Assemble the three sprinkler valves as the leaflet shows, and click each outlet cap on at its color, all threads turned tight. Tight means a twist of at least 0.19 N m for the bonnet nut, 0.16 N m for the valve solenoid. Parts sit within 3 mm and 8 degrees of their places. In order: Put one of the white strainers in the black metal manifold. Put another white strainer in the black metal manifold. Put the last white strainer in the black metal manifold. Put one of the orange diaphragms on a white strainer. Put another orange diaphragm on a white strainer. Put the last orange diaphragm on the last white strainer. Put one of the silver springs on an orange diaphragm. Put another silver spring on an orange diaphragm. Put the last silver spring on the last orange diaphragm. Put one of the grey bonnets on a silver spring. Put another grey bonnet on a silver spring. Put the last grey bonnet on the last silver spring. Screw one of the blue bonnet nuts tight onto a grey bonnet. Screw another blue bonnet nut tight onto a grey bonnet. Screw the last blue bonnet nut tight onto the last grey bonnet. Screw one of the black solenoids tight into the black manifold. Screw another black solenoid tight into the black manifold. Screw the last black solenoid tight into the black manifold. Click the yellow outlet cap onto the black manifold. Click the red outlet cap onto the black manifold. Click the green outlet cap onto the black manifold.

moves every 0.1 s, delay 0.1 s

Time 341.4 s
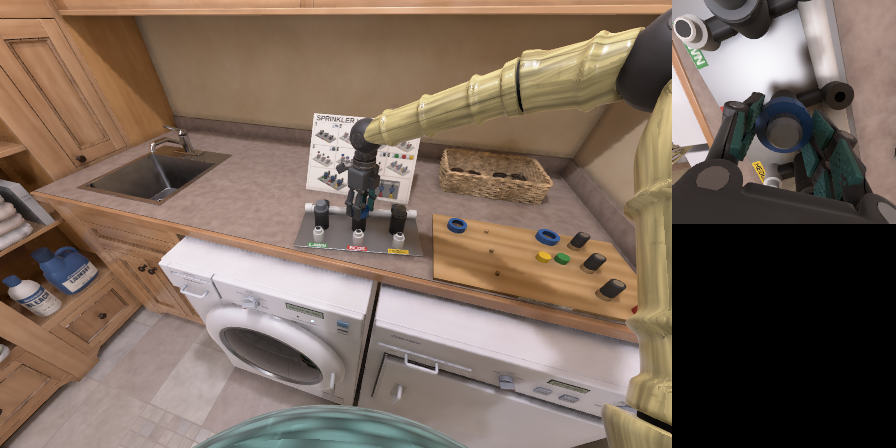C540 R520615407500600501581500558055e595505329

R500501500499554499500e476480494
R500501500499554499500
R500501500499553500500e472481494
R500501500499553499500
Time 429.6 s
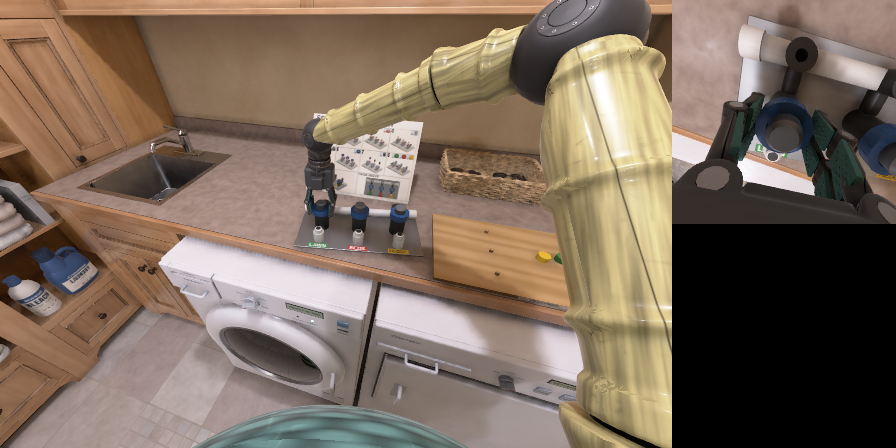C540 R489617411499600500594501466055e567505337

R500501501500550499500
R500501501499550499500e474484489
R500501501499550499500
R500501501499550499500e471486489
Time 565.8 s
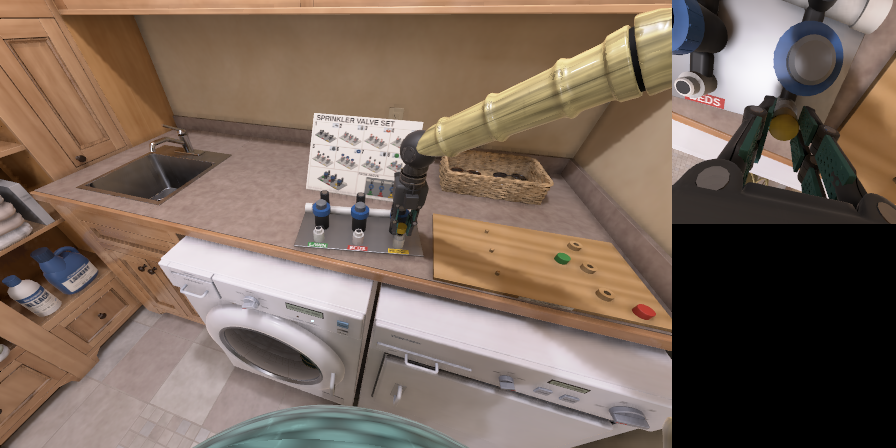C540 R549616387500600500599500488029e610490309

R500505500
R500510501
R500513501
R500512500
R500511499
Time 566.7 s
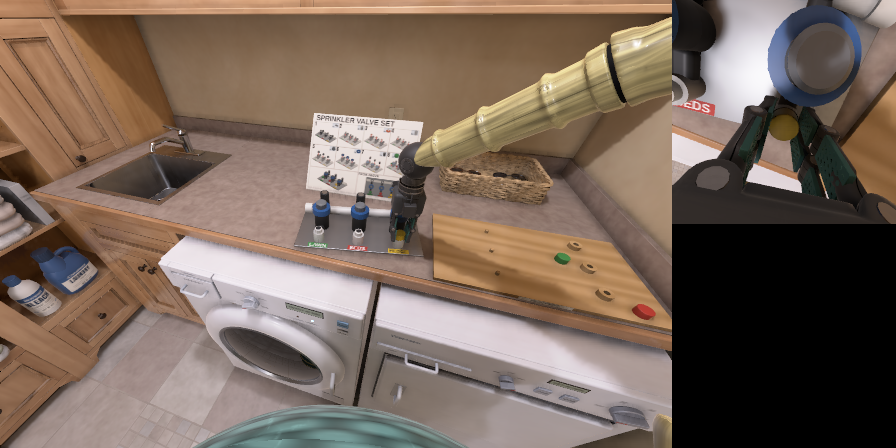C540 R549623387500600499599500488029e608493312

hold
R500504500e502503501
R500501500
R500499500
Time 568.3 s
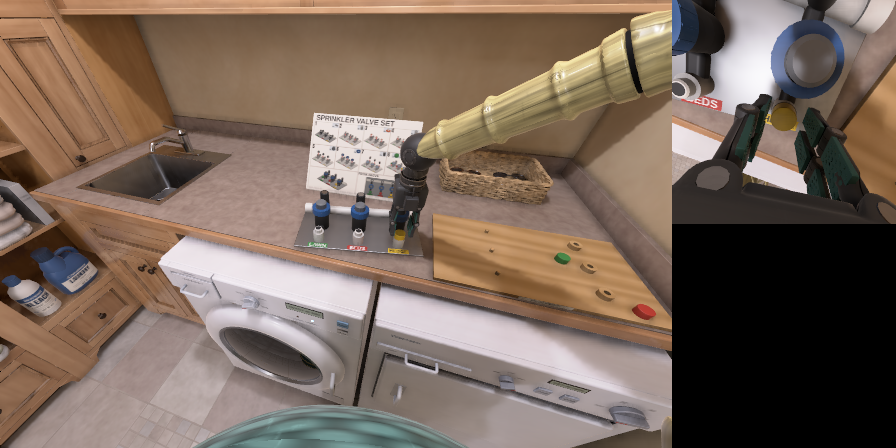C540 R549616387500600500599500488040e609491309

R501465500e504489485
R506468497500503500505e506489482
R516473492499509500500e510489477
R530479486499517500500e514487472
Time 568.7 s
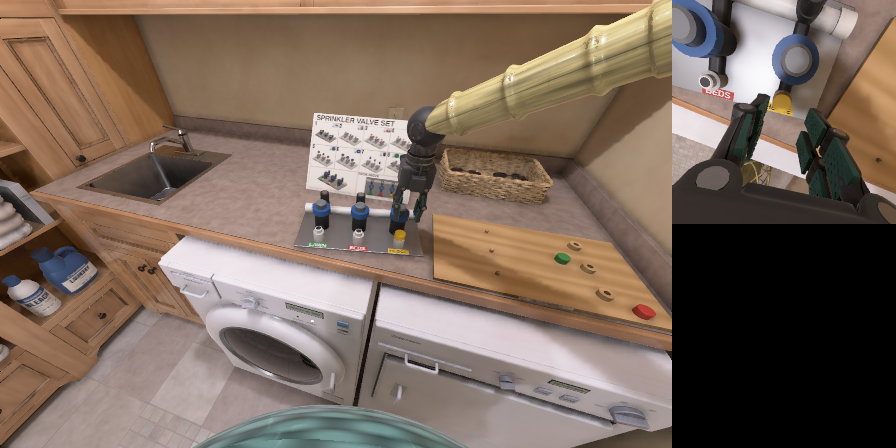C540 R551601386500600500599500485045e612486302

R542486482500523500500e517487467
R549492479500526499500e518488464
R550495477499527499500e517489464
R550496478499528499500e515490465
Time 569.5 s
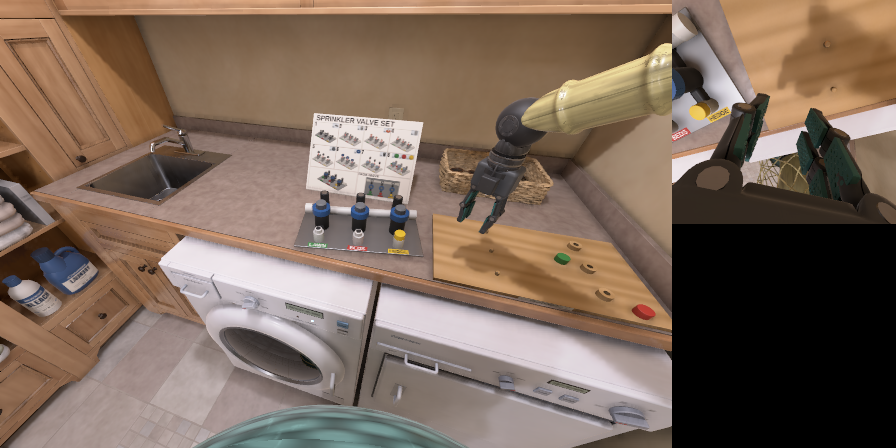C540 R594595367499600500556501417045e627476269

R549502479499526499500e506495473
R544504481499524498500e503495479
R538506483499521499500
R530510487500517499500
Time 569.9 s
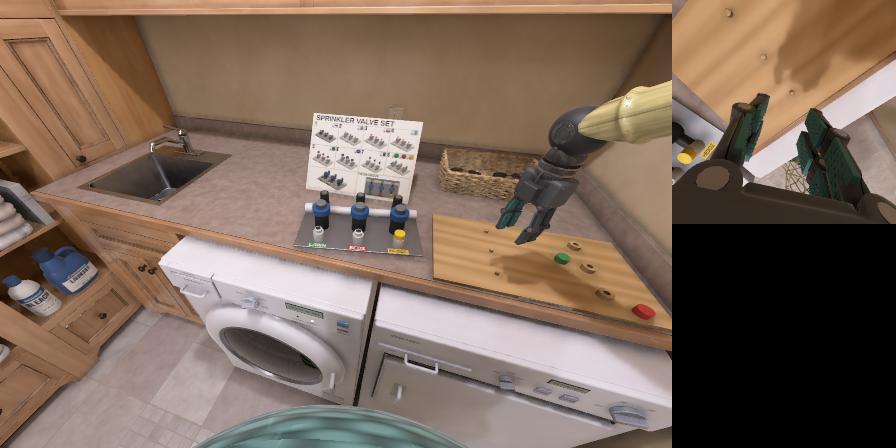C540 R611597359499600500527500404045e629475260

R521514491500512499500
R512514495499507499500
R506511498
R502506499500501499500e501502502
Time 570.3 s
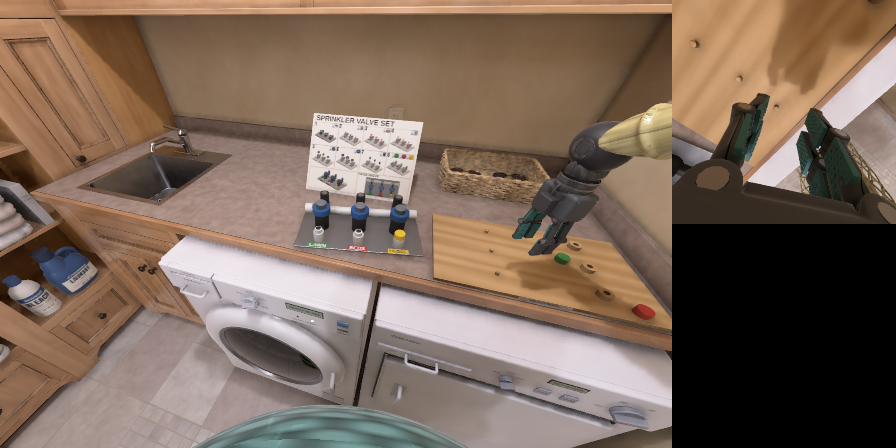C540 R620603356499600500511500401045e630475259

hold
R498500500
hold
hold
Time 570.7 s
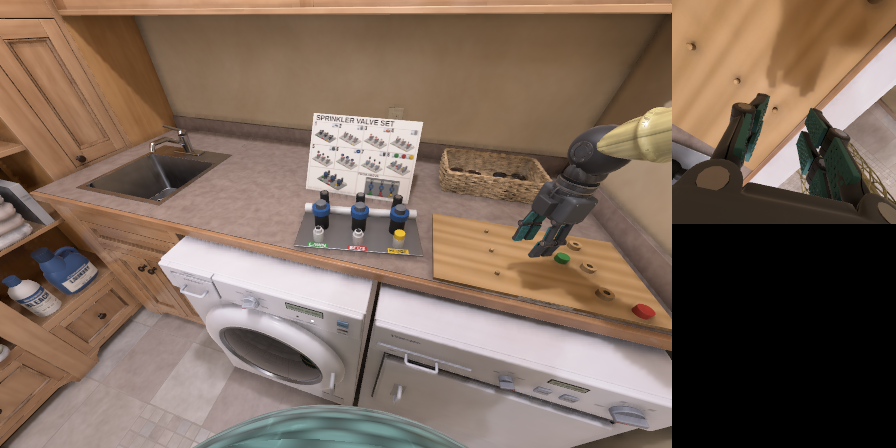C540 R619603356500600500511500401045e630475259

hold
hold
Re487492505
Re474484510
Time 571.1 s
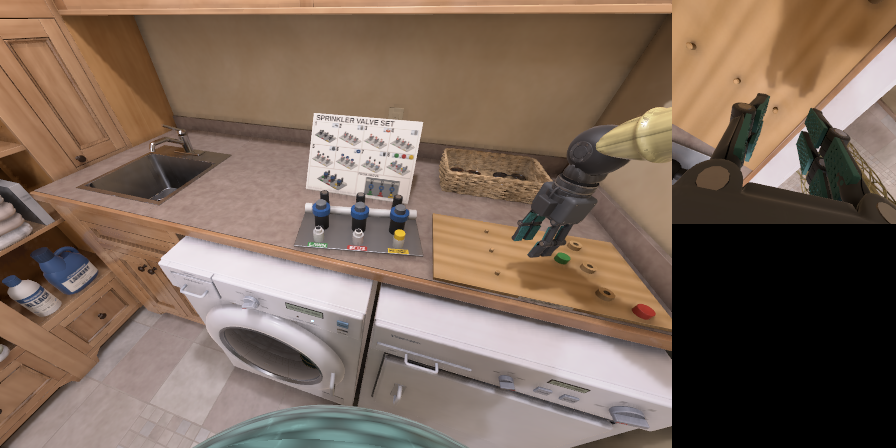C540 R619603356500600500511500401045e630475259

Re468482512
Re468484512
Re468486512
Re468488512
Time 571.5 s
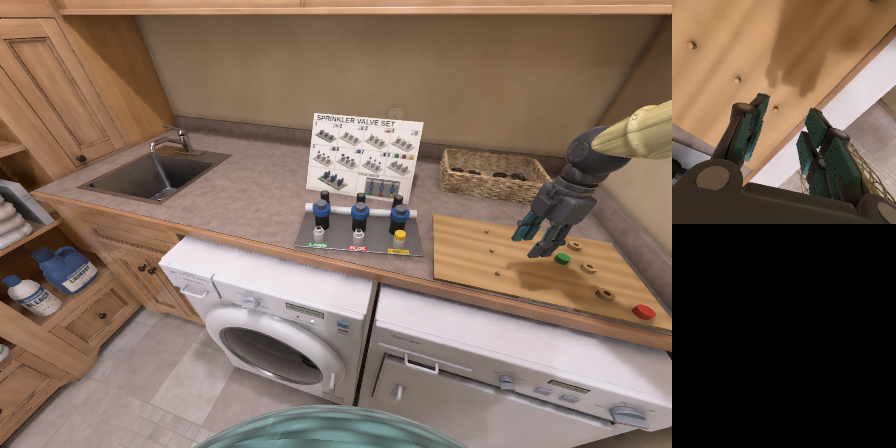C540 R619603356500600500511500401045e618468264

Re469489513
R499500500e470490513
Re470492513
Re470494513
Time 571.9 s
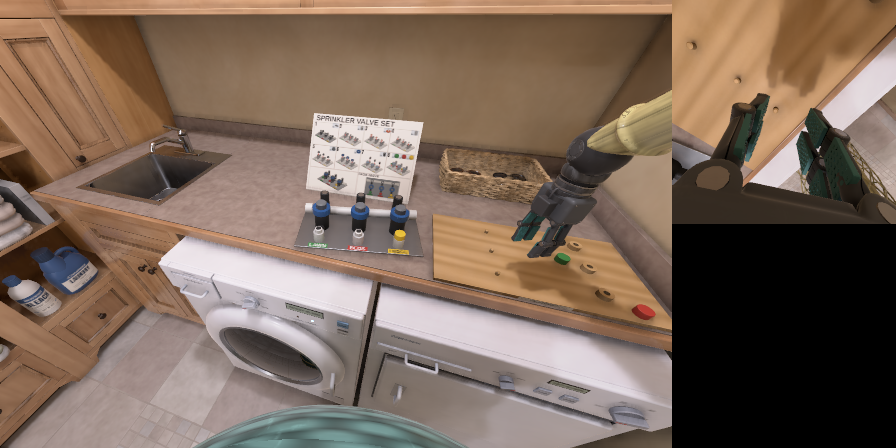C540 R619603356500600500511500401045e601463271

Re473495512
hold
hold
hold
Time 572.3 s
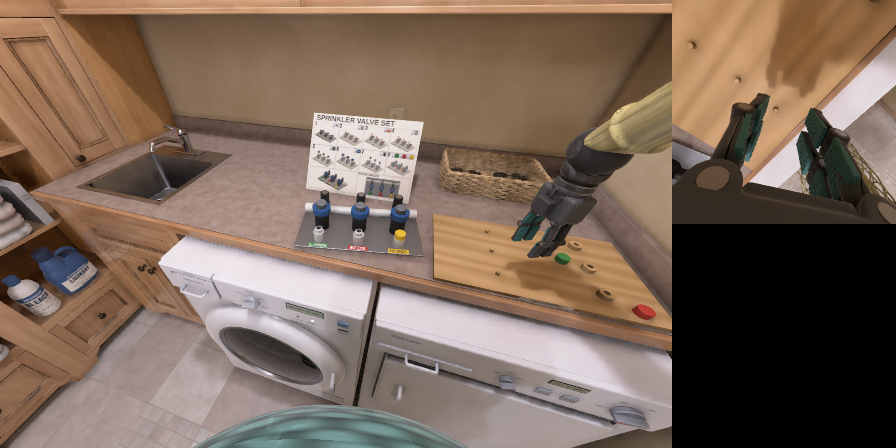C540 R620603355500600500511500401045e595461274

R502494499500501500500
R505488498500503500500
R515487493500508500500
R526491488500514500500
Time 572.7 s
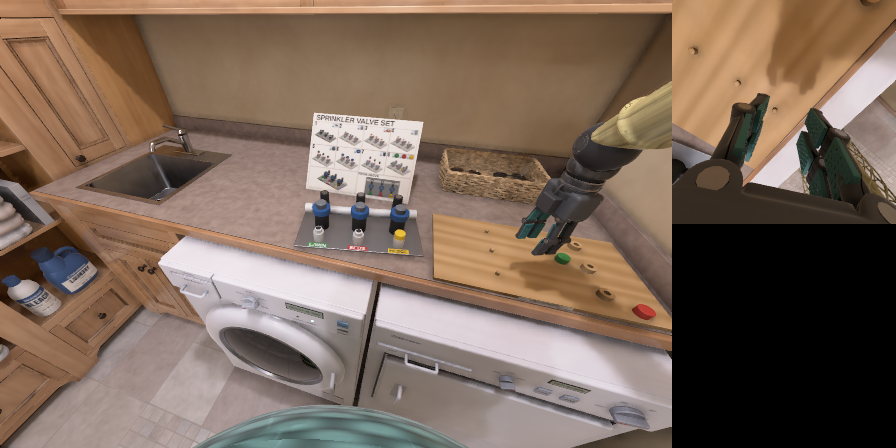C540 R621600355500600500507500400045e594461272

R537500484500520500500
R543507482500524500500
R546510480500525500500
R546511479500525499500
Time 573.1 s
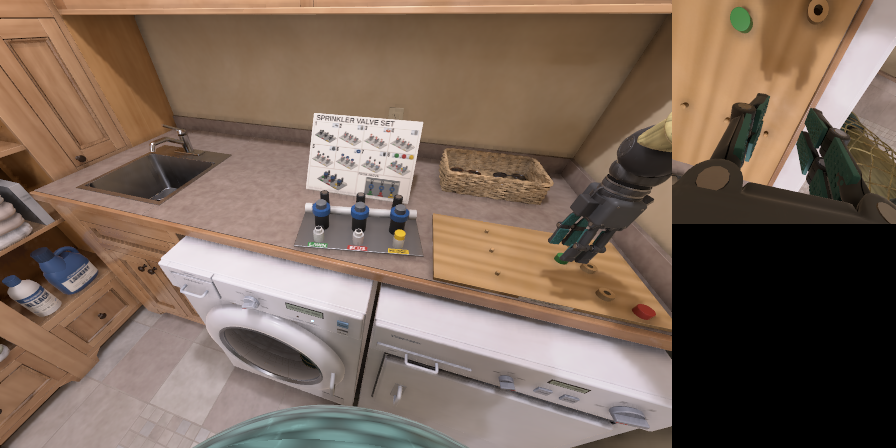C540 R640601346499600500472500404045e597461271

R546513479499525499500e512507508
R546514480499525499500
R546515480500525499500
R545516480500525499500
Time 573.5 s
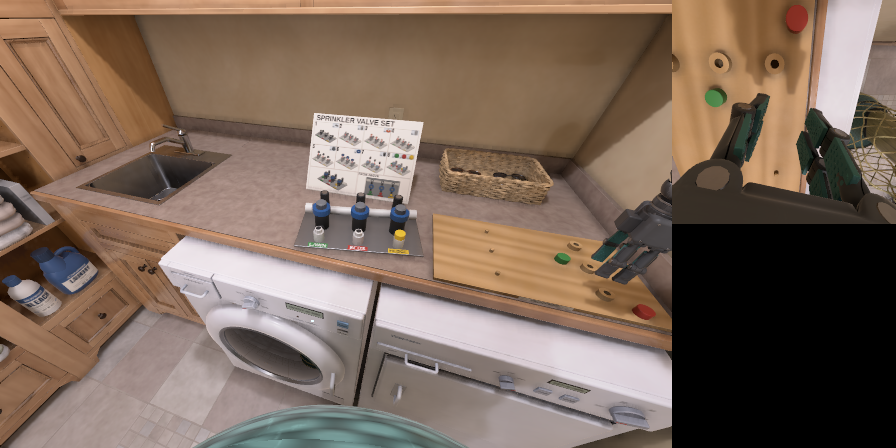C540 R658607338499600500442500418045e601464273

R542515481500523500500
R539516483500521500500
R534517485500519499500e517513510
R527518488499515499500e516513510
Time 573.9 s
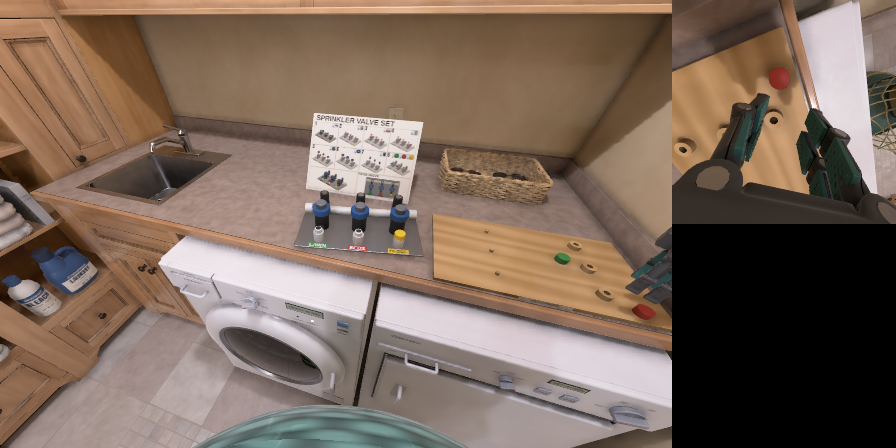C540 R678615330499600500416499445045e611471279

R518517492500510499500
R510517494500506499500
R505512497500503499500
R501508499
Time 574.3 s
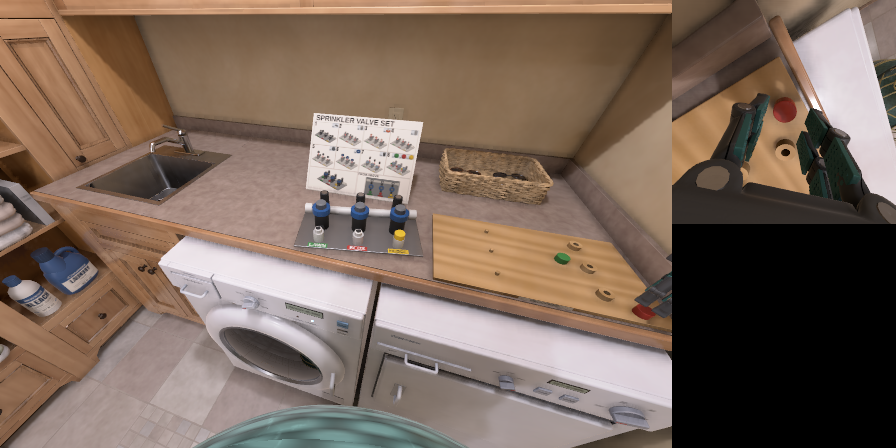C540 R684622327500600500411500455045e616475282

hold
R499501500
hold
hold
R499504500
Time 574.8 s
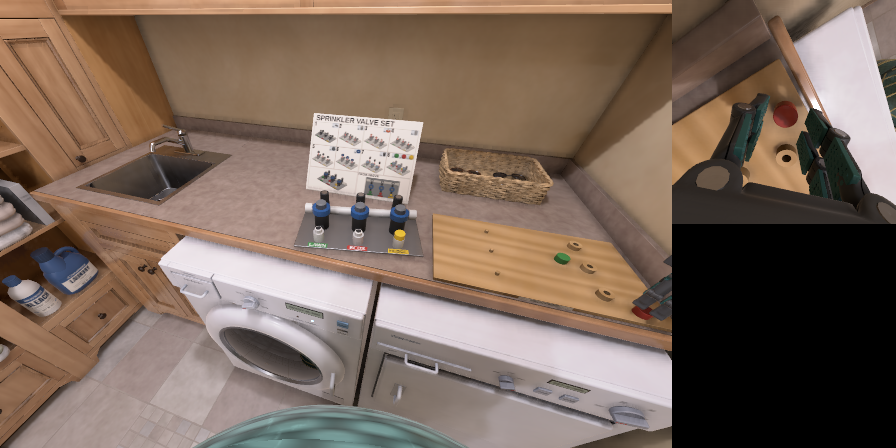C540 R684623327500600500411500455045e617476282

R498510499
R499514499
R499514499
R499511499
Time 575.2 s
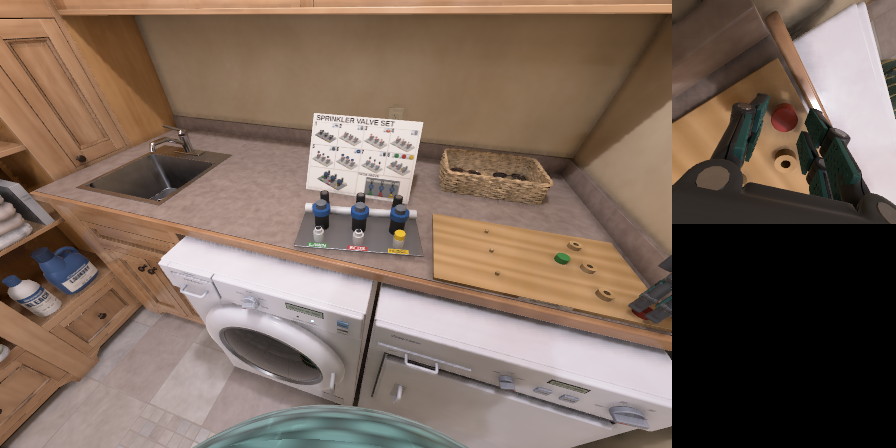C540 R683628327500600500411500455045e619478284

R499507499
hold
hold
R499499500500500500460
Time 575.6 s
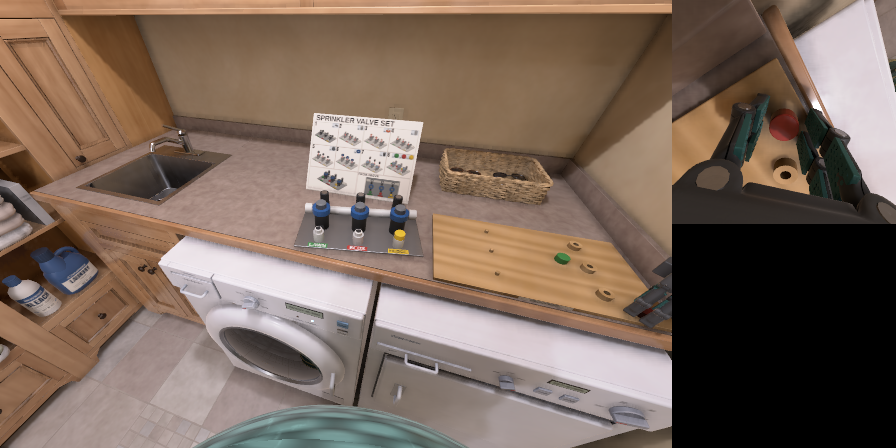C540 R683630327500600500411500455045e620479285

R499499500500501500460
R500500500500500500460
R500500500500500500467
hold
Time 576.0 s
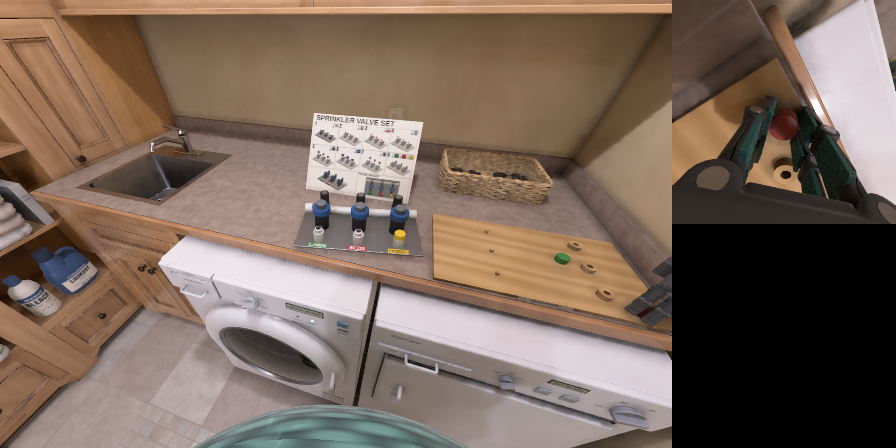C540 R683630327500600500411500455029e620479285

hold
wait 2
R499492500
R499484500
R498478500500499500500
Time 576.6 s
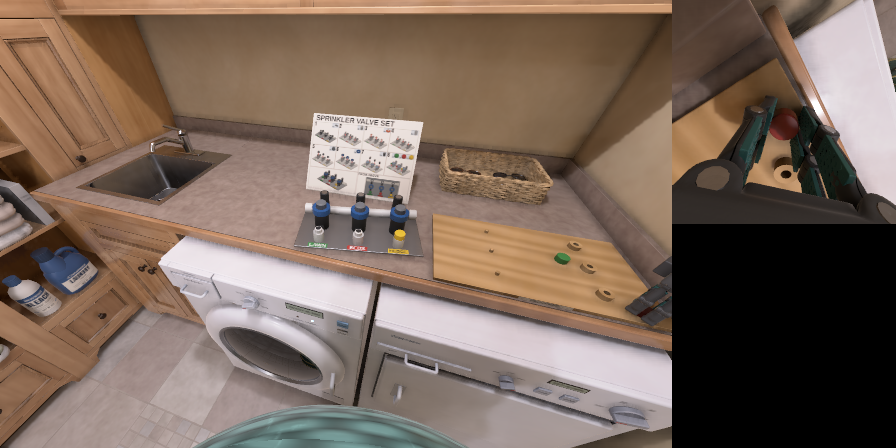C540 R683629327500600500411500455029e619479285

R495475501500498500500e488488490
R484475506500493500500e484485490
R471478511500488500500e480484491
R460481515499483500500e477484492
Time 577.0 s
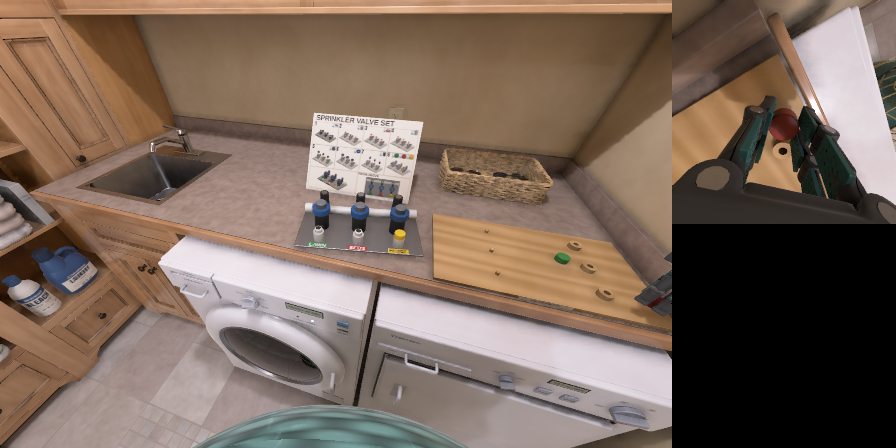C540 R680619328500600501413500451029e613473281

R454483517499480500500
R451485517500479500500
R450488518500478501500
R449489519500478501500e483489492
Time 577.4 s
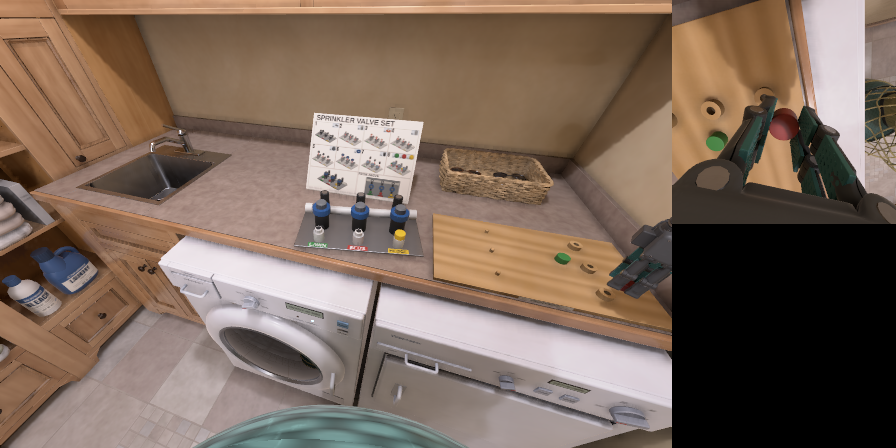C540 R659611336501600500433500426029e600465277

R449490520500478501500e485490492
R449491519500478501500e485492494
R449491519500477501500e486493495
R449491519500477501500e487494495
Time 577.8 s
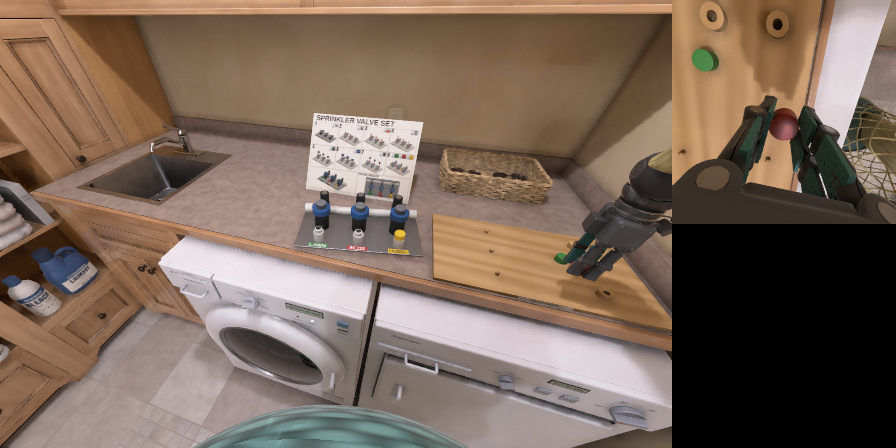C540 R640608343501600500458500409028e594462276

R450492519501478501500e489495497
R449493519501478501500e490496498
R449493519500478501500e491497500
R449494520500478501500e492499502
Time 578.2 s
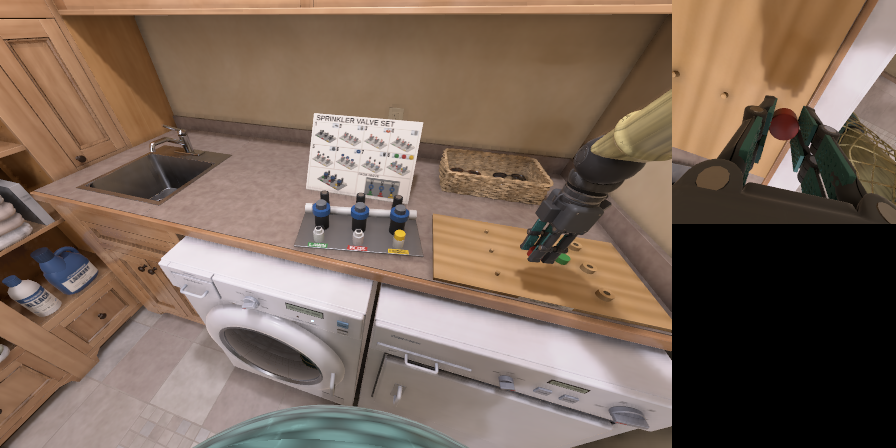C540 R618605352501600500490500400028e588460275

R449494520500477501500e493500503
R449494520500477501500e493500505
R449495519500478501500e494501507
R449496519500478501500e494502509
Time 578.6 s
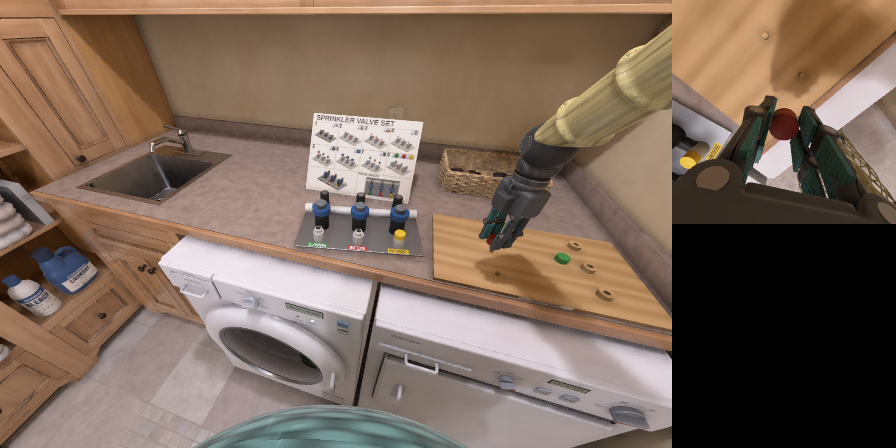C540 R596602360501600500525499403028e583459277

R449496520501477501500e494504511
R449496520501478501500e494504512
R449497519500478501500e494506515
R449498519500477501500e494507517
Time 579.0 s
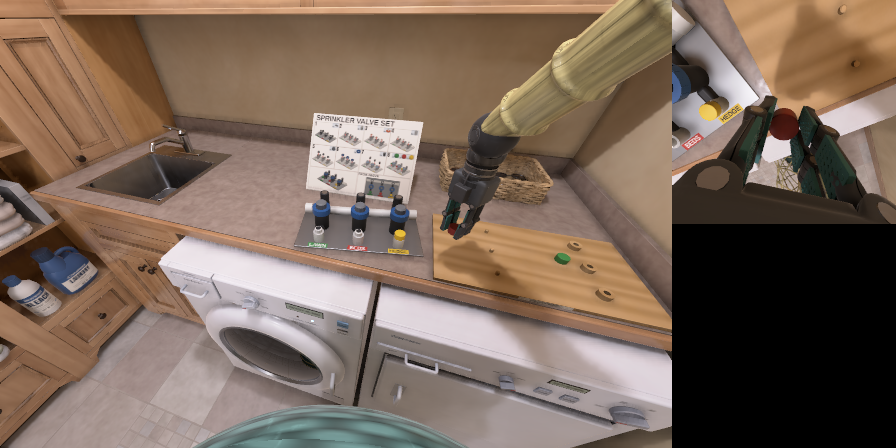C540 R571600370501600500559499419028e577461283

R449498520500477501500e494508518
R449499520500478501500e493509520
R449499520501478501500e491510521
R448500520501478501500e490511522
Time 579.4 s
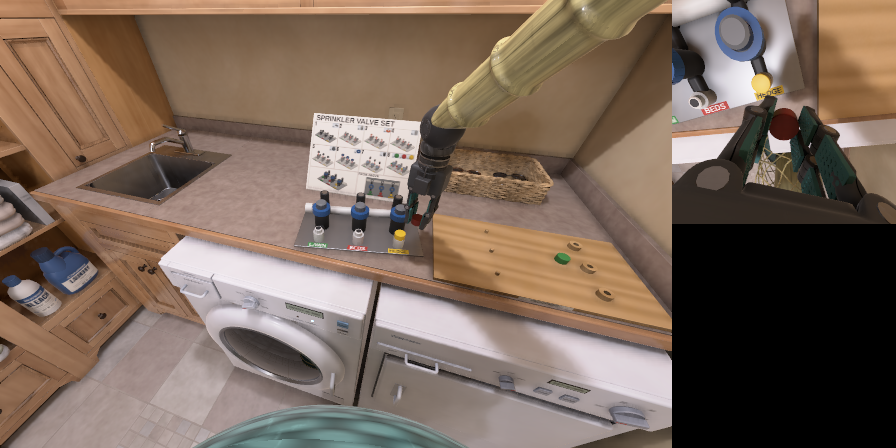C540 R549599378501600500582499443028e573464292

R449501519500478501500
R453504518500479501500
R457506517500481501500
R464509514501484501500
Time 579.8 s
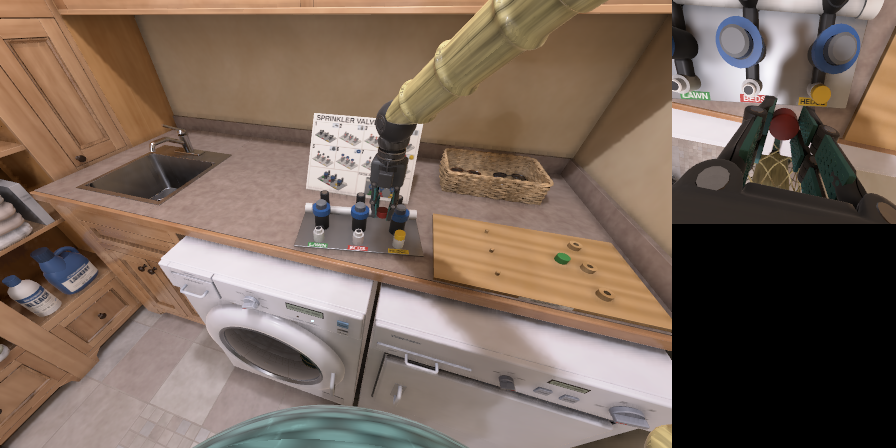C540 R528600387500600499596499473028e567470302

R472513510501488501500
R484518505500493501500
R494523503500497500500e498511515
R499524501
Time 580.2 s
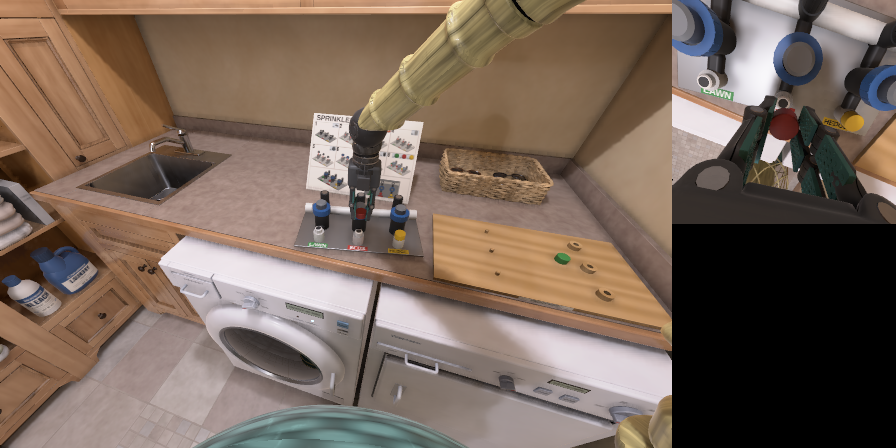C540 R518607391500600499599500488028e564475309

R500522500
R500516499
R500510499
R500504500
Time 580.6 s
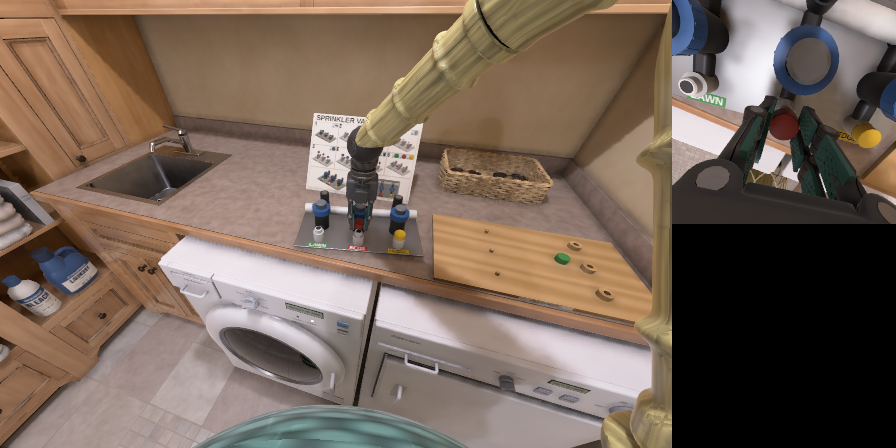C540 R518615391500600500599500488028e563478313

hold
hold
hold
R500505499
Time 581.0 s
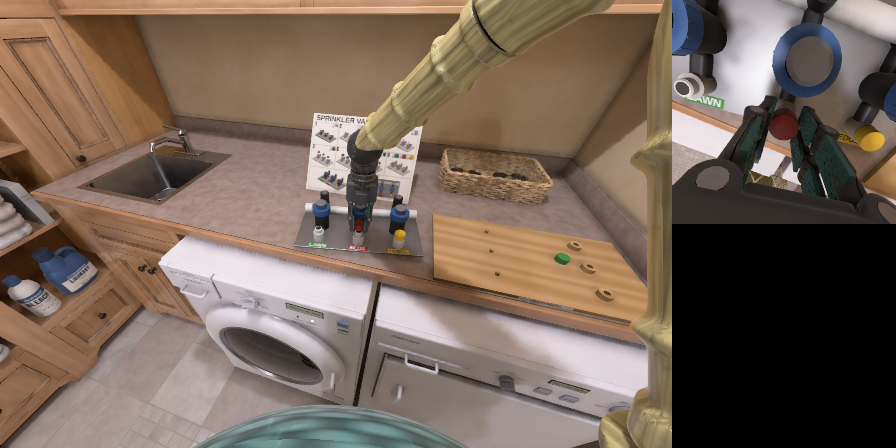C540 R518616391500600500599500488028e562478313

R500511499
R500513500
R500512500
R500510500
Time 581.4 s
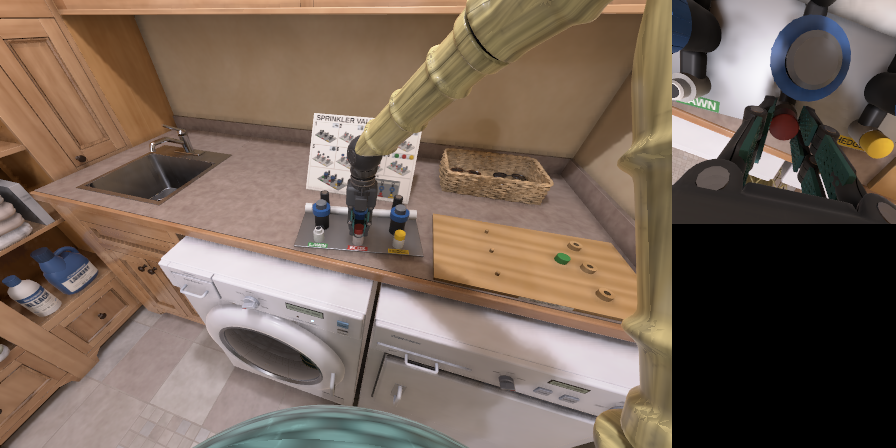C540 R518620391500600500599500488028e561480315

R500509499
R500508500
R500508500
hold
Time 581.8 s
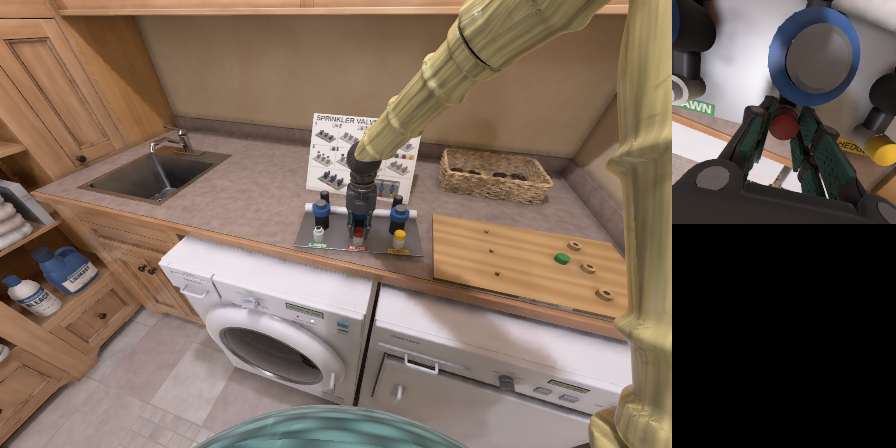C540 R518623391500600500599500488028e560481317

hold
R500504500
R500501500
R500499500
